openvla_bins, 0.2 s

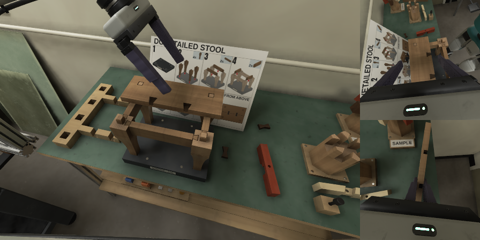R 723 200 451, 20 26 94, 89 36 -28, 18. L -20 -125 422, 56 61 56, -24 76 -60, 122. Base. Head 2 52. Camera 553, 0 -62 -79

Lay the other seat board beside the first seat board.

128 128 128 128 128 128 1 128 128 128 128 128 128 242 128 128 128 128 128
